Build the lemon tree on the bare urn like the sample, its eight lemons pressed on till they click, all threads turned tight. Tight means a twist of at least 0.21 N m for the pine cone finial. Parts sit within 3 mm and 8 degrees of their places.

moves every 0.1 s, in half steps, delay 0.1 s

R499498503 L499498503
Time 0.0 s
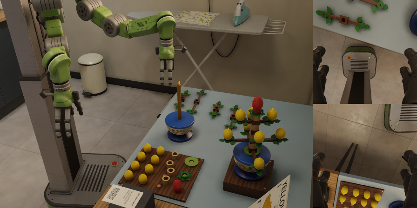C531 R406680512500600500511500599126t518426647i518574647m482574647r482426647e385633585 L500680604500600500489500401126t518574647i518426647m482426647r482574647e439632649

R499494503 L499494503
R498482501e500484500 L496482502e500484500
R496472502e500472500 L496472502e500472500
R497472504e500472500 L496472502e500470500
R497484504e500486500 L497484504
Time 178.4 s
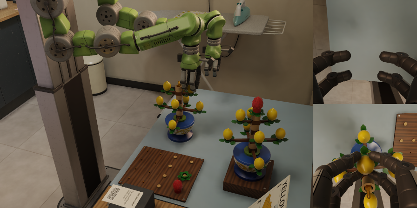C531 R523665545500600500460500408010t518487646i518514646m482512646r482489646e446612543 L554684609500600500469500405042t518529631i518471631m482471631r482529631e478624625

Rt500505499
hold
Rr500505499
hold
hold
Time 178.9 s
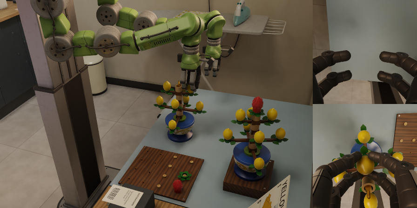C531 R523665545500600500460500408009t519488646i518513646m482511646r482490646e446612543 L554684609500600500469500405042t518529631i518471631m482471631r482529631e478624625

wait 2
R497502497
R496506496t500503499i500495499m500496499r500504499
Rt500501500i500498500m500499500r500501500
Rt500499500i500501500m500501500r500499500
Rt500499500m500502500r500499500
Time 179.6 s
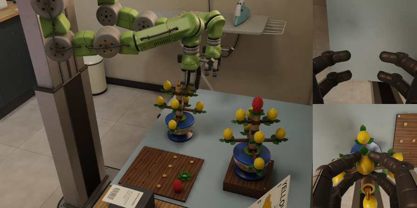C531 R523665545500600500460500408010t519487647i518514647m482511646r482489646e446612543 L554684609500600500469500405042t518529631i518471631m482471631r482529631e478624625

Rt500498500i500502500m500503500r500498500
Rt500498500i500503500m500503500r500497500
Rt500494500i500506500m500507501r500493500
Rt499490499i500510499m500510500r500490500
Rt499492500i500507500
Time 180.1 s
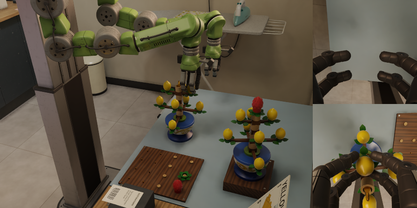C531 R523666544500600500460500408020t519482647i518518646m482516646r482484646e446613543 L554684609500600500469500405042t518529631i518471631m482471631r482529631e478624625

Rt500496500m500505500
Rr500497500
hold
Rm500501500
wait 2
R497472500
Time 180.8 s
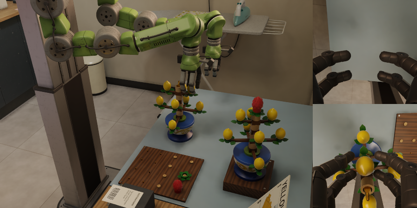C531 R523666544500600500460500408032t519476647i518524646m482523646r482476646e446613543 L554684609500600500469500405042t518529631i518471631m482471631r482529631e478624625

R497446500
R499440499
R496452499
R496472499
R497490500
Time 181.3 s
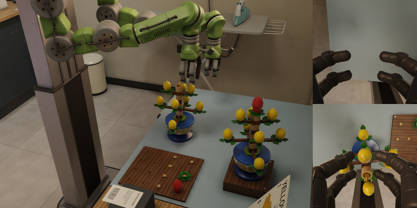C531 R523654544500600500460500408032t519476647i518524646m482523646r482476646e446607543 L554684609500600500469500405042t518529631i518471631m482471631r482529631e478624625

hold
hold
hold
Rt500493502i500507502m500507502r500493502
Rt500477505i500523505m500524505r500477505
Rt500462502i500539502m500540502r500461502
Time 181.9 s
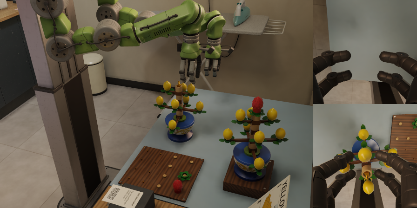C531 R523654544500600500460500408040t519472648i518528648m482527648r482472648e447606543 L554684609500600500469500405042t518529631i518471631m482471631r482529631e478624625

Rt500463499i500541498m500541498r500459498
Rt500472495i500528495m500528495r500472495
hold
hold
Rr500498500
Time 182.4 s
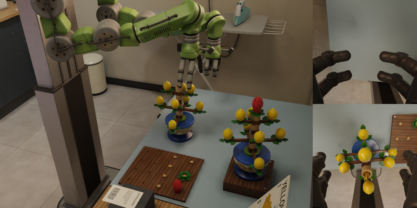C531 R523654544500600500460500408126t519426647i518573647m482573647r482428647e447606543 L554684609500600500469500405042t518529631i518471631m482471631r482529631e478624625

Rt500501500m500501500
R492498497t500507500i500497500m500496500r500504500
R471494487500506500500t500512500i500491500m500490500r500510500
R445488475500514500500t500512500i500488500m500488500r500512500e458512491
R430486465501518499500t500509500i500488500m500488500r500511500e446524488 Le503500500
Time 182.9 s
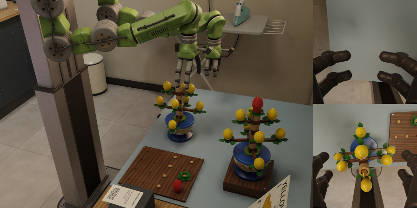C531 R519653543500600500457500410116t519435647i518567647m482566647r482434647e444606542 L554684609500600500469500405042t518529631i518471631m482471631r482529631e478624625

R426486458503520500500t500506500i500489500m500488500r500511500
R432486446501522501500t500504500i500488500m500488500r500511500
R442490437500522503500t500505500i500488500m500488500r500511500
R453494428500522503500t500506500i500488498m500488496r500511498
R463496422500522503500t500508500i500488493m500488492r500511494
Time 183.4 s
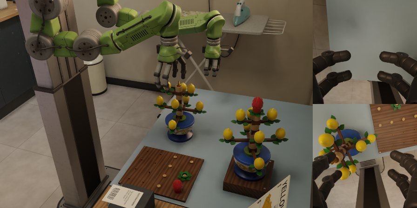C531 R502650529501600501440501420087t519445647i518548647m482548646r482451647e430613538 L553684609500600500469500405042t518529631i518471631m482471631r482529631e478624625

R473498417499522501500t500509500i500488487m500487486r500512488
R477502416499520501500t500509497i500489486m500490488r500512486
R483508416499520501500t500509493i500497493m500496493r500504493
R489518419500522500500t500509490i500498496m500498497r500503495
R496534426500524500500t500510488
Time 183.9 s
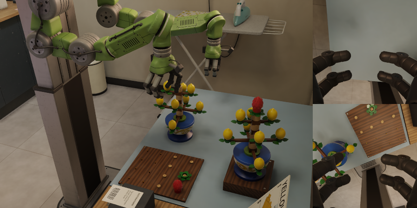C531 R496651507500600501426501433056t519460642i518533632m482532631r482467633e428615532 L553684609500600500469500405042t518529631i518471631m482471631r482529631e478624625

R504550435497524500500t500508496i500497499m500498499r500503499
R511564451497524500500t500502503i500493498m500494498r500507498e514528483
R516572465499522499500t500497502i500499500m500501500r500500499
R519576476499522499500t500501495m500502501r500499500
R520578481499520499500t500501495i500503501m500503501r500497501
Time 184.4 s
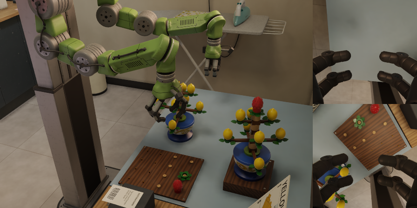C531 R499667492500600501413500451046t519466637i518528630m482529630r482471630e432622526 L554684609500600500469500405042t518529631i518471631m482471631r482529631e478623625

R520578481499520499500t500502496i500502500
R520578481499520499500t500501498r500499500
R522578482497520497500
R522580482497520497500
R520580483499518499500
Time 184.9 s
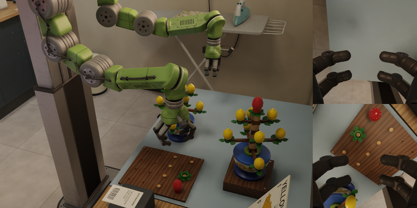C531 R505689486500600501405500469046t519469631i518531631m482531631r482469631e436632523 L554684609500600500469500405042t518529631i518471631m482471631r482529631e477623625

R520578483500518497500
R522578482500520497500
R520576483499520499500
R514564489497514497500
R507548496
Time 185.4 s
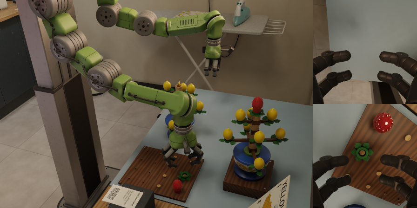C531 R510710481499600501401499486046t519469631i518531631m482531631r482469631e443635518 L554684609500600500469500405042t518529631i518471631m482471631r482529631e477623625

R500526500499502499500
hold
hold
hold
hold
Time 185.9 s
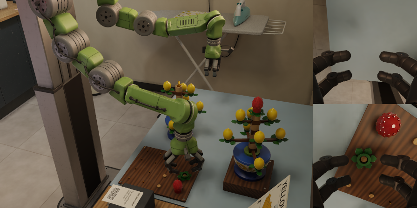C531 R511715480500600500401500488046t519469631i518531631m482531631r482469631e445635517 L553684609500600500469500405042t518529631i518471631m482471631r482529631e477623625

hold
R501500501
hold
hold
hold
R499520501
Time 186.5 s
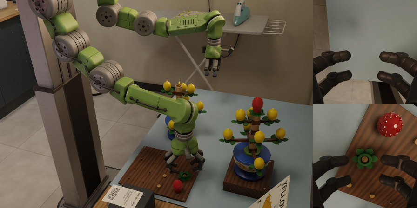C531 R511715481500600500401500488046t519469631i518531631m482531631r482469631e445635517 L554684609500600500469500405042t518529631i518471631m482471631r482529631e477623625

R499540501
R499542501
R499534501t500504500i500497500m500497500r500503500
R499522501t500510500i500492500m500492500r500508500
Rt500512500i500488500m500488500r500512500
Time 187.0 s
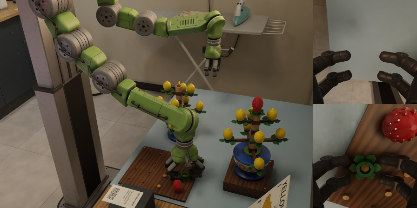C531 R511725481500600500401500487042t519471631i518529631m482529631r482470631e448635516 L554684609500600500469500405042t518529631i518471631m482471631r482529631e477623625

R496500501t500500499i500499499m500498499r500502499
Rt500500498i500497498m500497498r500503498
hold
Rt500503499i500496498m500496498r500504498
Rt500502500i500497500m500497500r500503500
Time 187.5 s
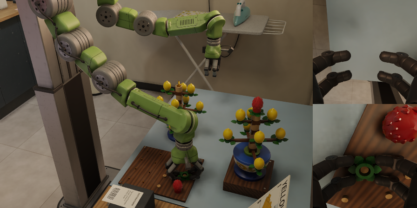C531 R511725481500600500401500488029t519477629i518523629m482522629r482477629e448635516 L553684609500600500469500405042t518529631i518471631m482471631r482529631e477623625

R499498501m500497500
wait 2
Rr500503499
R499498501
R499486501
R499472501
R497458500
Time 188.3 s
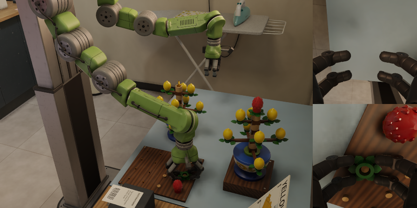C531 R511724481500600500401500488028t519478630i518522630m482522630r482478630e447635516 L554684609500600500469500405042t518529631i518471631m482471631r482529631e477623625

R496456501
R499470501
Ri500497499
hold
hold
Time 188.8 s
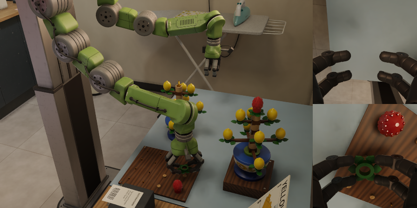C531 R511716481500600500401500487028t519478630i518522630m482522630r482478630e445636517 L553684609500600500469500405042t518529631i518471631m482471631r482529631e477623625

R497478517500492500500
R494454537500482500500
R492436552500474500500
R492426563500470500500t500502499i500496498m500496498
R495422566500466500500
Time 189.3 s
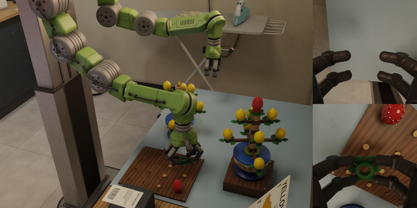C531 R511708487501600500403501476028t519478630i518522630m482522630r482478630e441637522 L554684609500600500469500405042t518529631i518471631m482471631r482529631e477623625

R493422565501466501500r500504499
R493422565501468501500i500497499m500497499
R493422565501466501500
R493424565501466501500
R493422565501466501500
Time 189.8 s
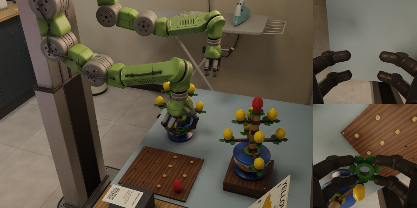C531 R510687505501600500415501448028t519478630i518522630m482522630r482478630e436634530 L554684609500600500469500405042t518529631i518471631m482471631r482529631e478623625

R493422565501466501500
R493422565501468501500
R495426566501466501500
R495428566500466503500
R492438566500468503500
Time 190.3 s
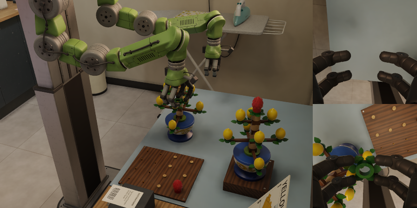C531 R508667523501600500435501424028t519478630i518522630m482522630r482478630e434625536 L553684609500600500469500405042t518529631i518471631m482471631r482529631e478623625

R490448568501468501500
R491464578500468500500
R491478586500470500500r500504498
R492492575501476501500i500498499m500498499r500503498
R492504555503482500500i500497499m500497499
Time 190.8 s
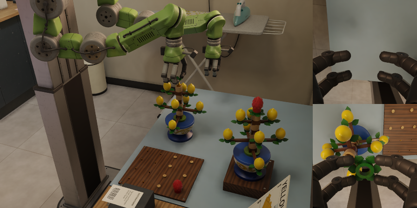C531 R507655543500600499460499408028t519478630i518522630m482522630r482478630e433617542 L554684609500600500469500405042t518529631i518471631m482471631r482529631e478623625

R495506527i500498499m500498499r500503499
R496502507
hold
Ri500497499
hold
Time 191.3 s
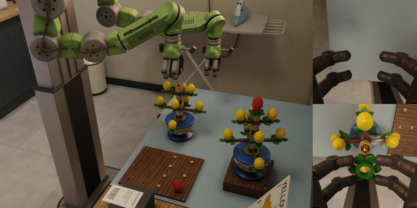C531 R506655550500600500468500405028t519478630i518522630m482522630r482478630e433617544 L554684609500600500469500405042t518529631i518471631m482471631r482529631e478623625

hold
hold
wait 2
R513506493499492501500
R527516488499484501500
R524522491499488501500
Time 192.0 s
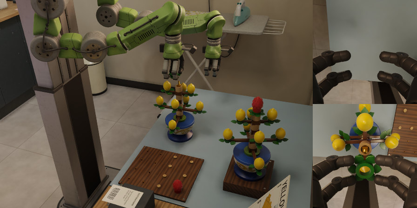C531 R507656550500600500470500405028t519478630i518522630m482522630r482478630e434617544 L553684609500600500469500405042t518529631i518471631m482471631r482529631e478623625

R511524495m500497499
R501526499
R496524499500498497500
R494522500
R496520499
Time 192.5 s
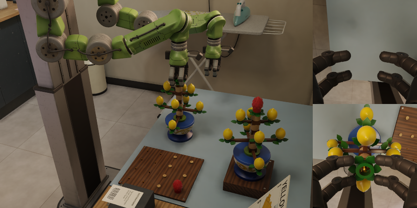C531 R511663548499600499476499403028t519478630i518522630m482522630r482478630e437620544 L554684609500600500469500405042t518529631i518471631m482471631r482529631e478623625

hold
hold
hold
R497500500
Ri500498499m500498499r500502499
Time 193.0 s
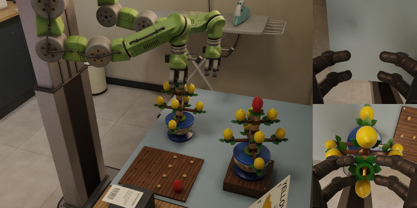C531 R511666548500600499476499403028t519478630i518522630m482522630r482478630e436622544 L554684609500600500469500405042t518529631i518471631m482471631r482529631e478623625

Rt500501500i500499500m500499500r500501500
Rt500499500i500501500m500501500r500499500
Rt500498500
Rt500497500i500502500m500502500r500498500
Rt500497500i500503500m500503500r500497500
Rt500494500i500506500m500506500r500494500
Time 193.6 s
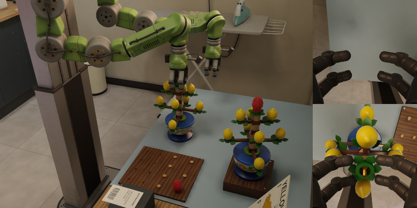C531 R511666548500600499476499403032t519475630i518524630m482524630r482476630e436622544 L554684609500600500469500405042t518529631i518471631m482471631r482529631e478623625

Rt500492502i500508502m500508502r500492502
Rm500507502
hold
R499494499t500501499i500496499m500496499r500504499
R497472494t500508499i500491499m500491499r500509499
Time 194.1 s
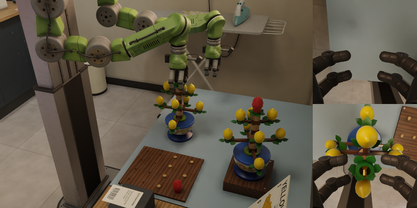C531 R511666548499600499476499403049t519467632i518532632m482532632r482468632e436622544 L554684609500600500469500405042t518529631i518471631m482471631r482529631e478623625

R496452484500502500500t500501500i500500499m500499500r500500499
R494456453500504500500t500505499i500495498m500495498r500505498
R490472421500508500500t500505500i500496500m500496500r500504500
R489484402500510500500
R491494398500510500500t500501500i500500501m500500501r500500501
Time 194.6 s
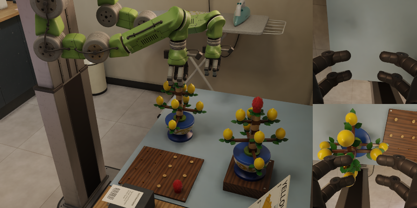C531 R510657536500600500471500404033t519475631i518524630m482524631r482476630e436617541 L554684609500600500469500405042t518529631i518471631m482471631r482529631e478623625

R491510398500510500500t500501499i500497499m500496499r500503499
R489526402500510500500t500500499i500499500m500499500r500501500
R490542409500510500500i500498499m500497499r500502499
R492554416497510500500t500501500i500500501m500501500r500499500
R490562421497508500500
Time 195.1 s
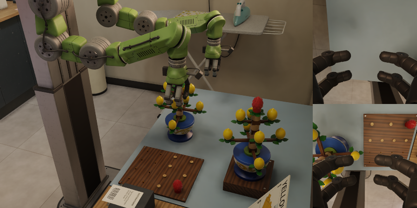C531 R508664510499600501463500407029t519476630i518522630m482521630r482478630e436618532 L554684609500600500469500405042t518529631i518471631m482471631r482529631e478623625

R491566425499508499500i500501500
R491570425499510499500
R493570426499510499500
R493570426499510499500
R493570426499508499500
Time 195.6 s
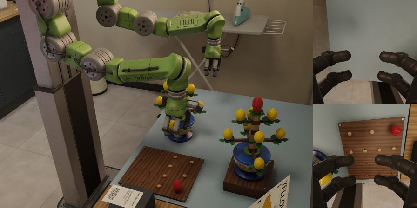C531 R506682489499600501455500411029t519477630i518523630m482522630r482477630e438626524 L554684609500600500469500405042t518529631i518471631m482471631r482529631e477623625

R493570426497508497500
R493568426497510497500
R493568429499510499500
R493566435499508499500
R494556453499506499500
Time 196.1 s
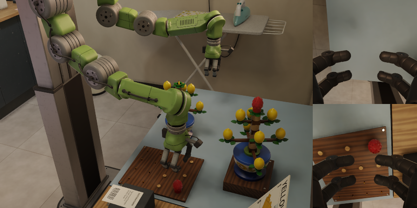C531 R504702469499600501447500415029t519477630i518523630m482522630r482477630e442629514 L553684609500600500469500405042t518529631i518471631m482471631r482529631e477623625

R496544473
R499524490
hold
hold
hold
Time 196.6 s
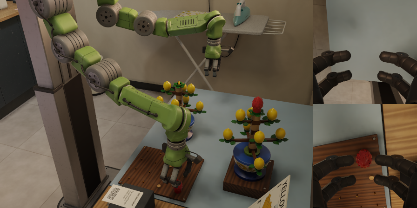C531 R504710463499600501446500416029t519477630i518523630m482522630r482477630e444629509 L554684609500600500469500405042t518529631i518471631m482471631r482529631e477623625

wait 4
R499498501
hold
hold
R500518503499502499500
R499536504
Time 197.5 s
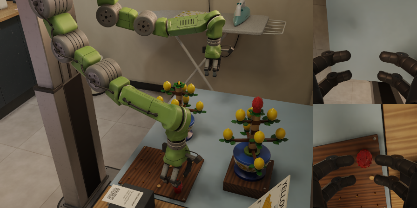C531 R504710463500600500446500416029t519477630i518523630m482522630r482477630e444630509 L553684609500600500469500405042t518529631i518471631m482471631r482529631e477623625

R499540504
R499536501t500503500i500498500m500497500r500502500
R499530501t500505500i500495500m500495500r500505500
R497520500m500495500
R499508501t500503500i500495500m500495500r500505500
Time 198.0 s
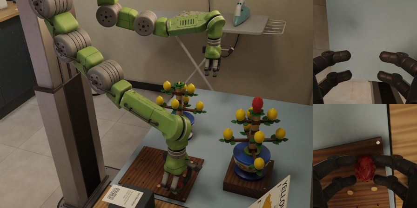C531 R504720464500600500445500417025t519480630i518521630m482520631r482479630e446631508 L554684609500600500469500405042t518529631i518471631m482471631r482529631e477623625

Ri500495500m500495500r500505500
Rt500502500i500495500m500495500r500505500
Rt500503500i500495500m500495500r500505500
Rt500503500i500495500m500496500r500505500
Rt500504500i500501500m500501500r500499500
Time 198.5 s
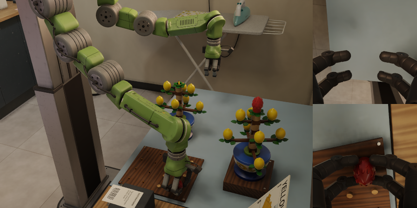C531 R504721464500600500445500417014t519484630i518514631m482513631r482486631e446631508 L553684609500600500469500405042t518529631i518471631m482471631r482529631e477623625

Rt500500499i500498499m500497499r500502499
Rt500501499i500494497m500494497r500506497
Rt500500499i500495497m500495497r500505498
Ri500496498m500496498r500503498
hold
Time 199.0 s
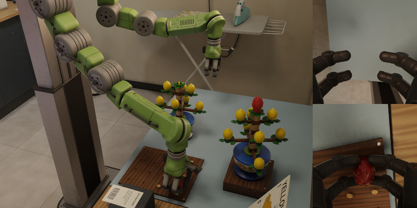C531 R504721464500600500445500417011t519485630i518513630m482512630r482487630e446631508 L554684609500600500469500405042t518529631i518471631m482471631r482529631e477623625

Ri500498499m500497499r500503498
R499494501r500504498
R499484501
R497470503i500497499
R498452513500498500500
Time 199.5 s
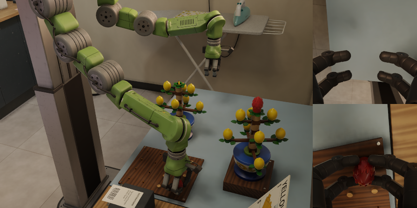C531 R504720464500600500445500417011t519485630i518513630m482512630r482487630e446631508 L554684609500600500469500405042t518529631i518471631m482471631r482529631e477623625

R498438527500492500500t500502499
R500430550500484500500i500496498m500496498r500505498
R502428571500476500500
R501428582501474501500
R501428585501474501500
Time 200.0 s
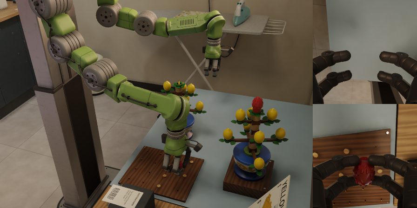C531 R505704473501600499455500411011t519485630i518512630m482511630r482487630e440632516 L553684609500600500469500405042t518529631i518471631m482471631r482529631e477623625

R503428584501472501500
R504428582501472501500
R503428584501474501500e494470531 Le503502500
R503430584501474501500
R503432586501472501500
